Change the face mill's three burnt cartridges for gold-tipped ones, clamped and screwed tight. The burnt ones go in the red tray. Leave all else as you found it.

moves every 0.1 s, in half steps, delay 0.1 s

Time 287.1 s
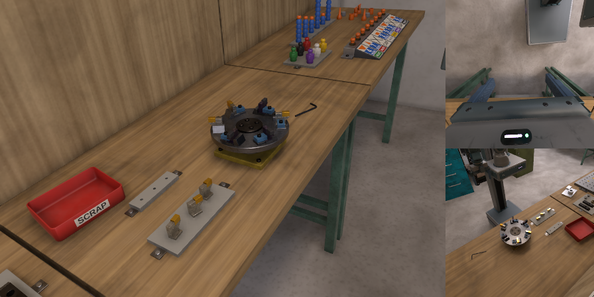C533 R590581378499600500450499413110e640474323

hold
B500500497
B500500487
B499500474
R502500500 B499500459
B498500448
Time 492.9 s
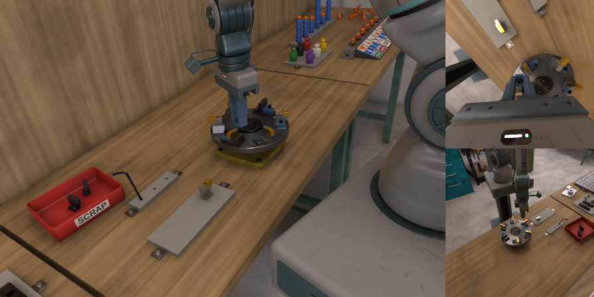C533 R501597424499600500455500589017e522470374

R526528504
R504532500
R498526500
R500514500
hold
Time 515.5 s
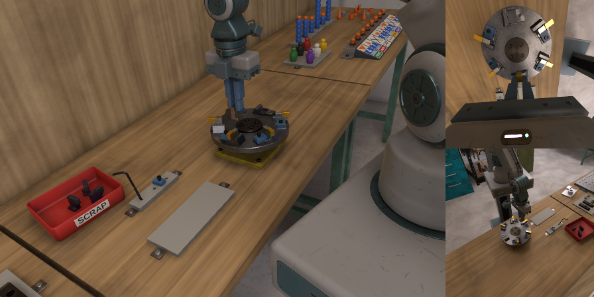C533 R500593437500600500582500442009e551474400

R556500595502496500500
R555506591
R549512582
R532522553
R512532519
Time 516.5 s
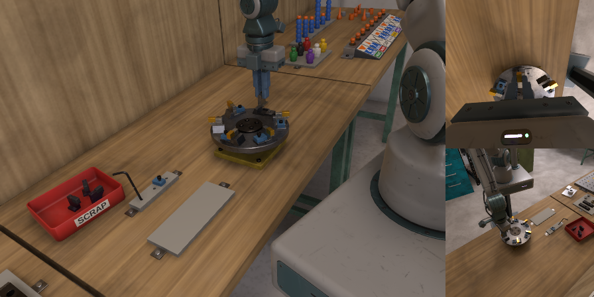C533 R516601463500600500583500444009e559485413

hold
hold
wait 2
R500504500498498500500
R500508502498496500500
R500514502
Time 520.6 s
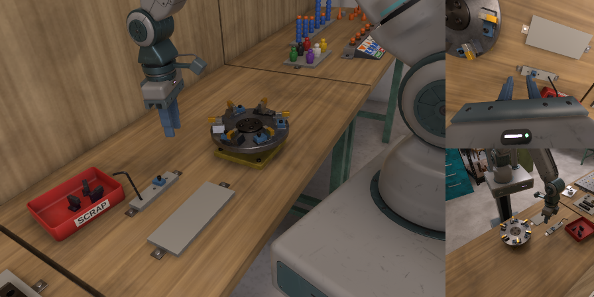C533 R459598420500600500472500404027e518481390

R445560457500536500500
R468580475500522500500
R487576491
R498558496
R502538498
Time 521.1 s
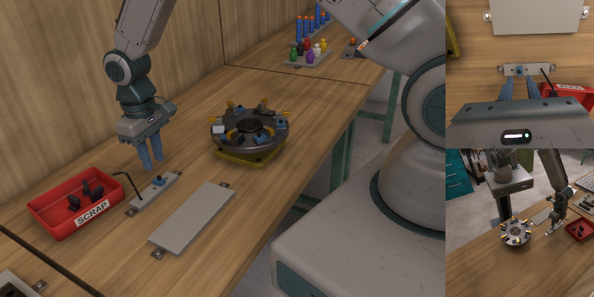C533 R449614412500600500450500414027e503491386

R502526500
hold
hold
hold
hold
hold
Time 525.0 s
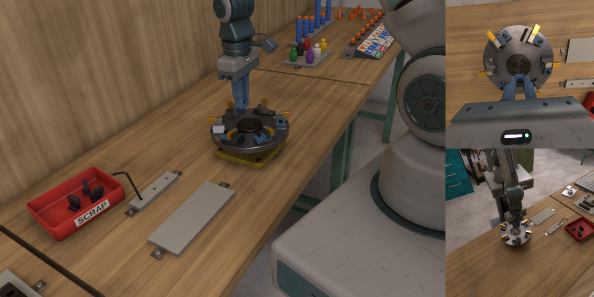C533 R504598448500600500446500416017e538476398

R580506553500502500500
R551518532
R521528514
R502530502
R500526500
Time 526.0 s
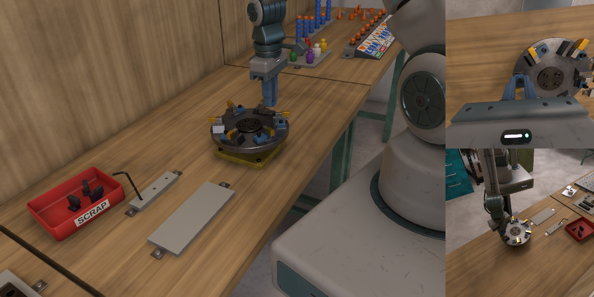C533 R520604459500600500445500417017e545481407

hold
hold
R496508502500500502500
R492514503500498502500
R494518503
R496516504
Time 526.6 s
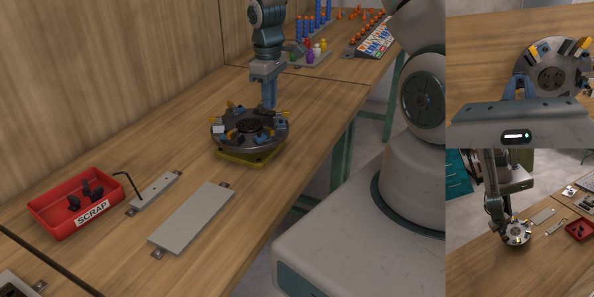C533 R520607460500600500445500416017e545482408

R498514500
R500512500
R500508498
R500506500
hold
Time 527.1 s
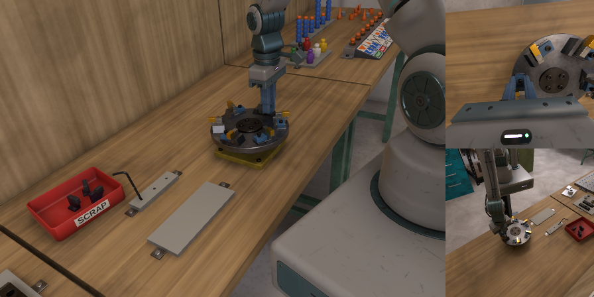C533 R519610460500600500445500416017e544484410

hold
hold
R500502500500500500511
hold
hold
hold
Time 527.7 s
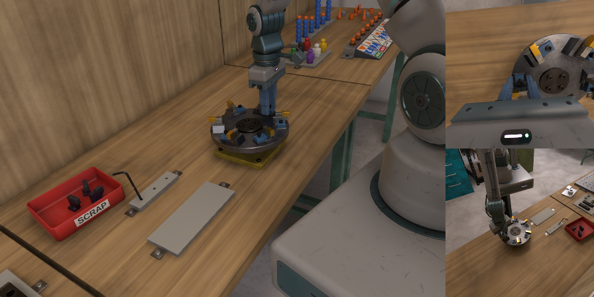C533 R519610460500600500445500416028e544484410

R500482500
R500452500
R485436489500498500504
R458446468500494498500
R430468450498490496500
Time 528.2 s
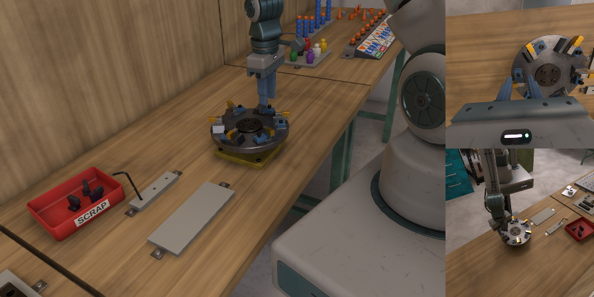C533 R517601458500600500446500416032e545480406

R413486441499488494500
R409496436498488496500
R409500434498488496500
R409500432498486496500
R407500434498486496500
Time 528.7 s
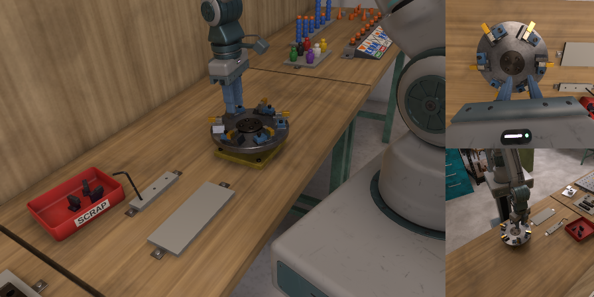C533 R495598442504600499455501411032e534477397

R407500434498486496500
R409500434498488496500
R409500434498488496500
R407500434498486496500e451518482
R407500436498486496500
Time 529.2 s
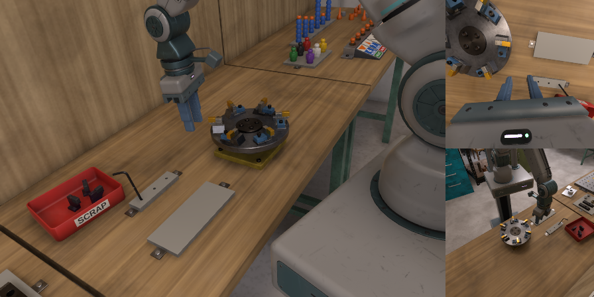C533 R471598425508600498466501406032e520480390

R409500436498488496500
R407500434498488496500
R407500434498486496500
R411508436498486498500
R417520441498488498500
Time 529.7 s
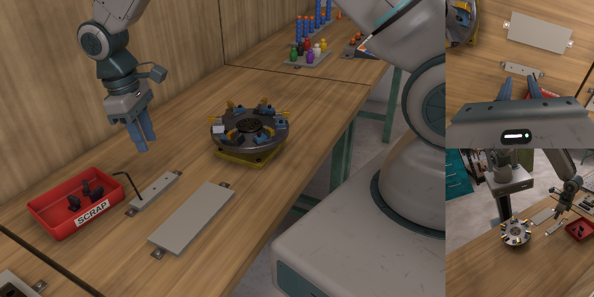C533 R447598408512599498478501402032e506486384

R440540455498492498500
R472558478
R496560496
R506544500
R504524498
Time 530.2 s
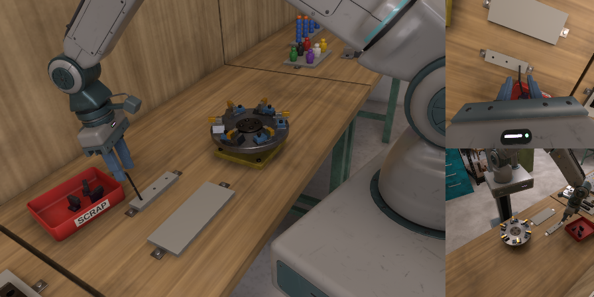C533 R437610400514599498482500402032e495497382

R502510500
hold
hold
hold
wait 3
R500518498495488494500
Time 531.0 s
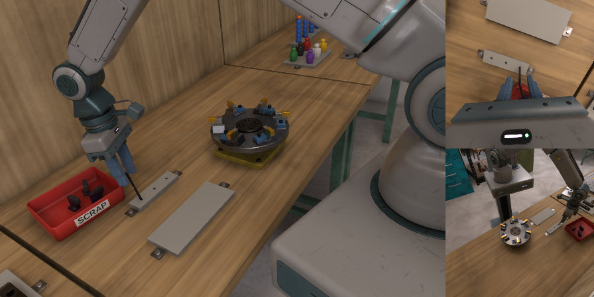C533 R437612400513599498482500402032e495499383

R502536496491480489500
R504546498493484489500
R506538499
R506522499
R502508500500500502468
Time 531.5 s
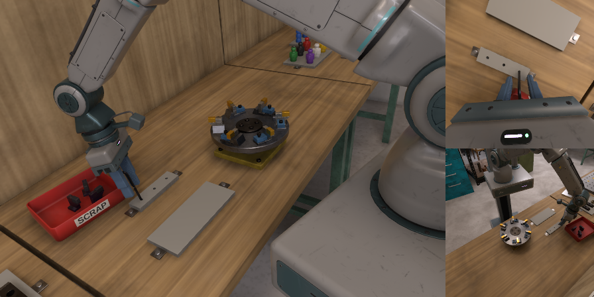C533 R438620399520598495492497400032e491506385

R500500500
R500498500500500500500
hold
hold
hold
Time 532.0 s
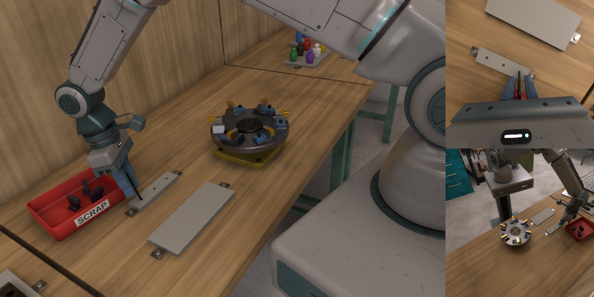C533 R438620399520598495492497400006e491507385

hold
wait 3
R496476500
R492450501
R494420501
R498406502
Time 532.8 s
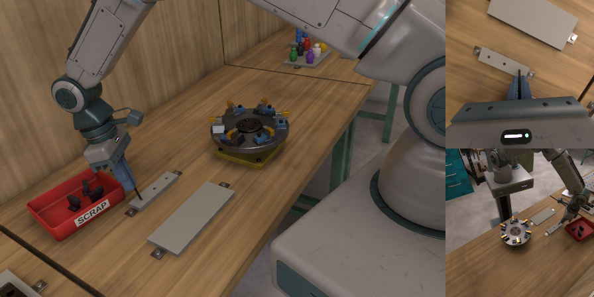C533 R437616400520598495492497400004e492504384

R498394502
R504396504500496500500
R531418519496474504500
R563448535491448509500
R586474549489430511500
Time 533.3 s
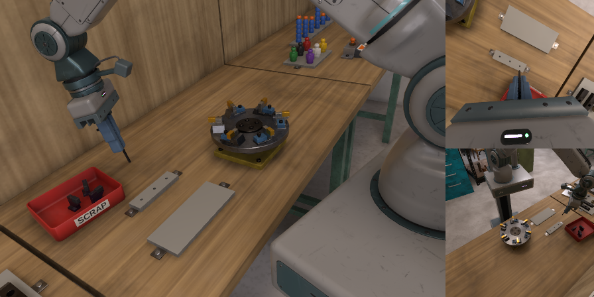C533 R439591401519598496500496400004e501490382

R592490552489424513500
R594500550489420513500
R594500552491420513500
R594498552493420511500
R594498552495420512500
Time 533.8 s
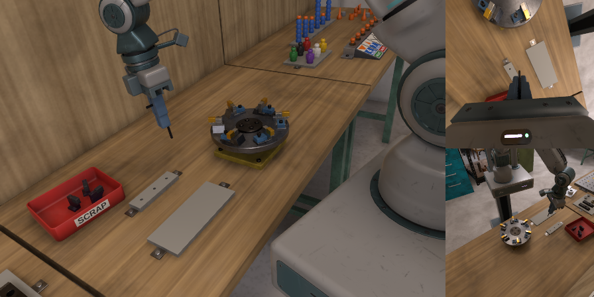C533 R462588414510599497562492422004e523478391

R594500552497418512500
R592500550497420512500
R579500543499432510500
R561504533499446508500
R537512519500468504500
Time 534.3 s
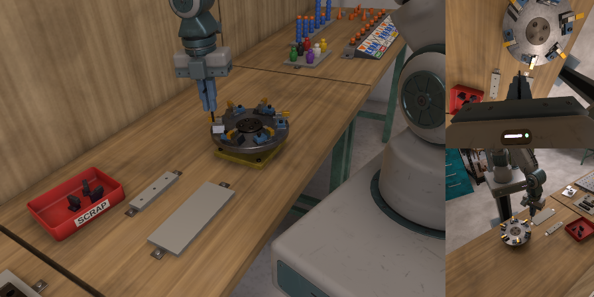C533 R486589427502600500598498479004e544473397

R515518509500486502500
R504514502
R500506500500498500500
hold
hold
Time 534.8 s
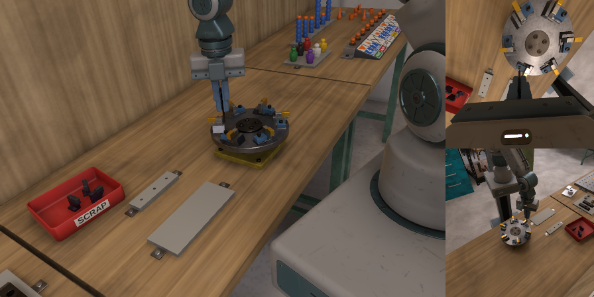C533 R491591430500600500600500495004e548474400

hold
hold
hold
R502510500500482500500
R502522500500464500500
R502526498500458500500
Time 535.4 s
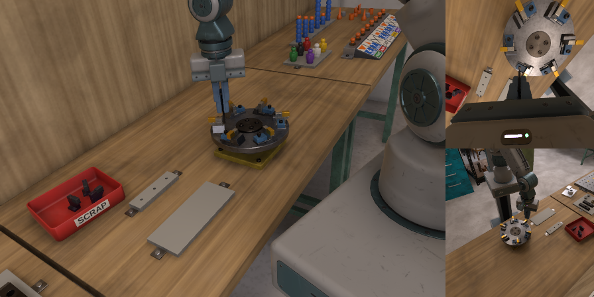C533 R491593430500600500600500503004e548474400

R502522498500464502500
R502514498502478502500
hold
hold
hold
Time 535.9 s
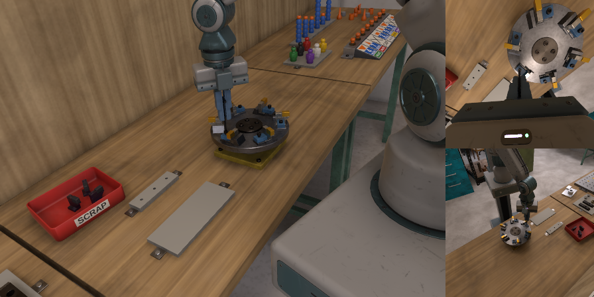C533 R491597430499600500597500524004e549477404

R500500500
R500504500
R500508500
R500512498
R500510498
hold
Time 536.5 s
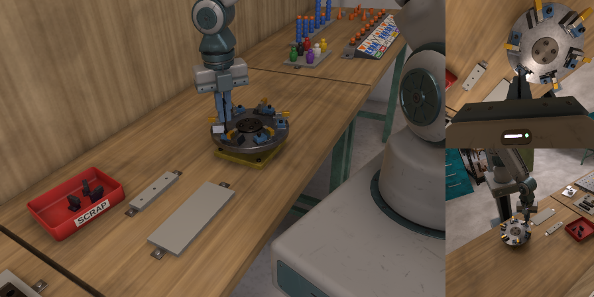C533 R491598430499600501597500524004e548478404

R500504498498500500500
hold
R500504498498508500500
R498504500498546500500
R496506500498588498500
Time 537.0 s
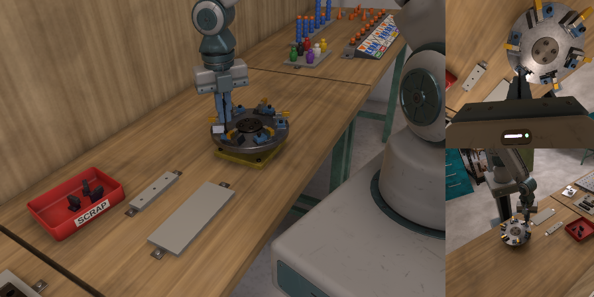C533 R491598430499600501598500522004e548478404

R494506500498612498500
R494506501500616498500
R496506504500618498500
R496506504500618498500
R498506504500618498500
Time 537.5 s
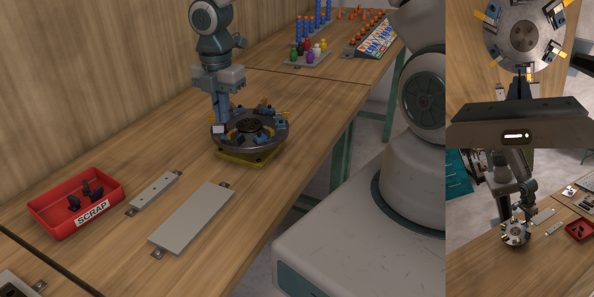C533 R490598430499600500578501437004e540475398

R498506506500618498500
R500506506498618498500
R501506506500618498500
R502506504500618498500
R504506504500618498500
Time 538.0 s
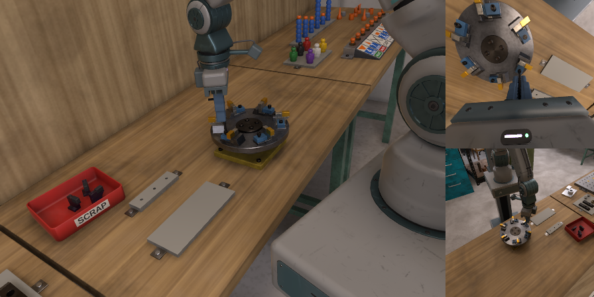C533 R489598432499600500486500401004e532474392

R506506504500618498500
R506506504500618498500
R506506502500618498500
R508506501500618498500
R508506499500618496500
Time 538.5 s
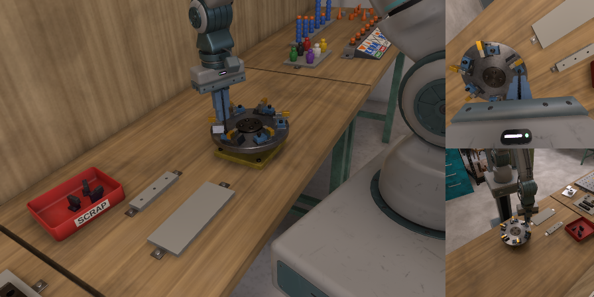C533 R490598433499600500408499461004e524474386

R508506499500618496500
R506506497500618496500
R506506495502618498500
R506506495502618498500e472508474
R504506494502618498500
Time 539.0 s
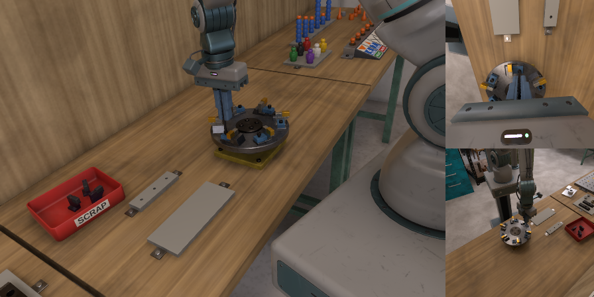C533 R491598432499600500420500560004e517475379

R503504492500618498500
R503504492500618498500
R501504492500620498500
R499502494500612498500
R498496496500572498500
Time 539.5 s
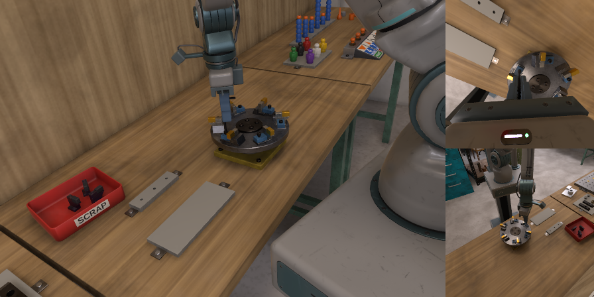C533 R491598431499600500511500599004e509478372

R500488498500520498500
R502488500500456500500
R502494504498408502500
R501500508498382502500
R499500508498376502500
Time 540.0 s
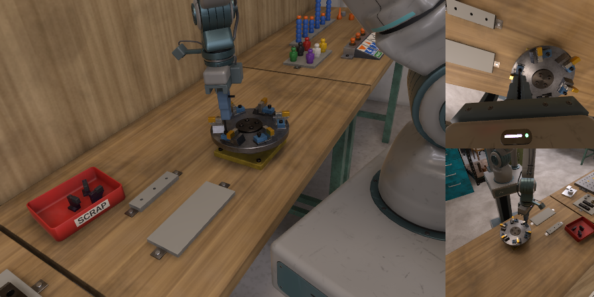C533 R491597430500600500510500600004e509477371

R498500506498376502500
R496500506498376502500
R496500506498376502500
R496500504498376502500
R494500501498378502500
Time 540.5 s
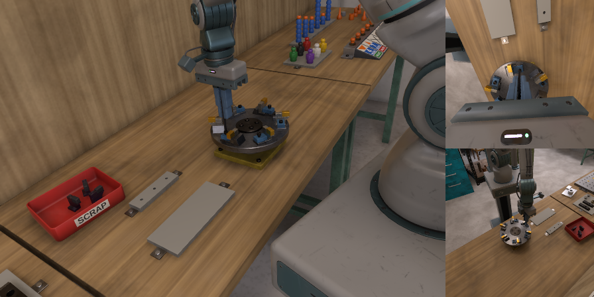C533 R491597432500600500415500553004e518474379

R494500501498376502500
R494500500498376502500
R494500498498376502500
R494500496500376502500
R494500496500376502500
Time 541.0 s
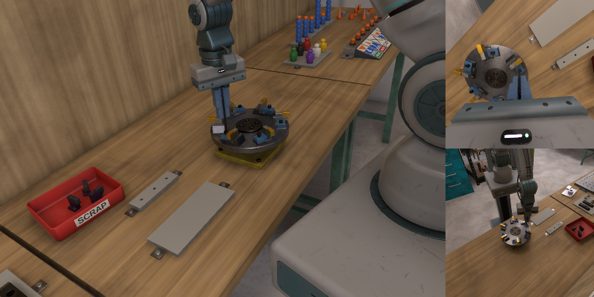C533 R490597432500600500414499449004e526474386

R497500494500376502500
R499502494498378502500
R500502494498378502500
R502500494500376502500
R503500492500376502500
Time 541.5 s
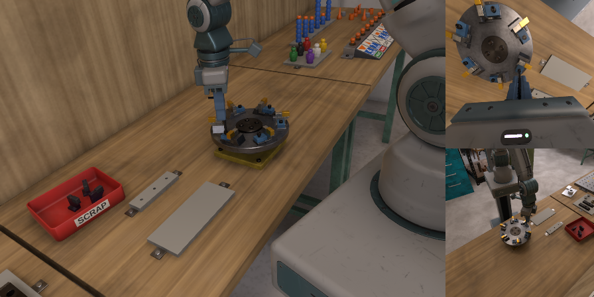C533 R489597431500600500507500400004e534474393

R505500492500376502500
R504500496500376502500
R506500499500376502500
R506500499500376502500
R506500499500384502500
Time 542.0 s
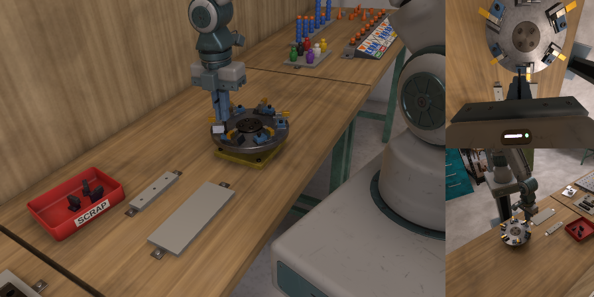C533 R490597430500600500592500461004e543475399

R504500498500426502500
R502500498500470500500
hold
hold
R500500502
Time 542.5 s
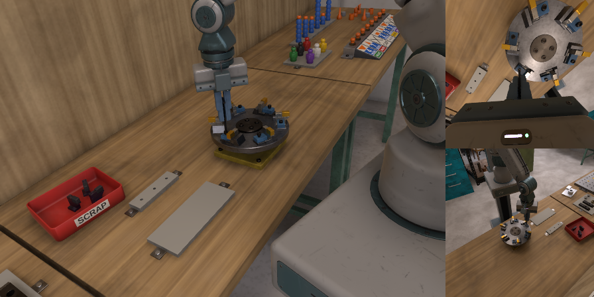C533 R491597430500600500599500516004e548477403

R500502502
R500508500
R500512500
R500510500
hold
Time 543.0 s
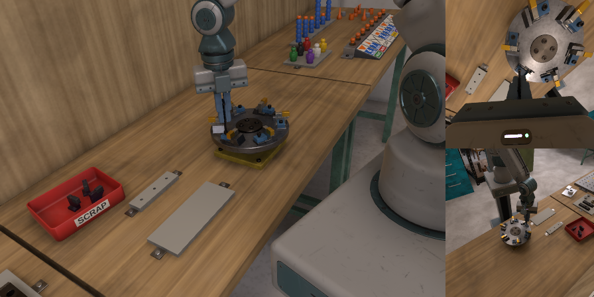C533 R491598430500600500599500516004e547478404

hold
R498506500498550500500
R496506502500598498500
R494506501500622498500
R494506503500626498500
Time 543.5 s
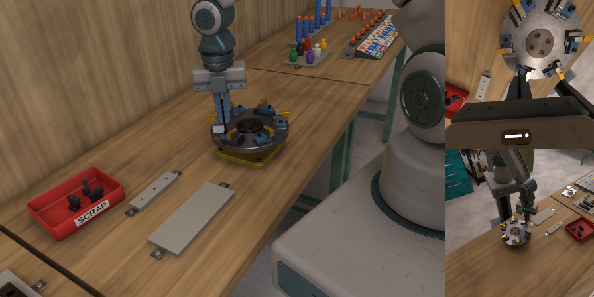C533 R491598430500600500599500484004e544477402

R496506506500626498500
R496506506500626498500
R498506506500626498500
R499506508500626498500
R501506508500626496500
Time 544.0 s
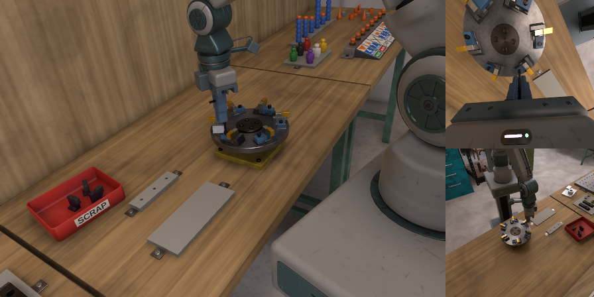C533 R489598431499600500530500405004e535475395

R501506506502626496500
R503506506502626498500
R505506506502626498500
R508506505500626498500
R508506503500626498500
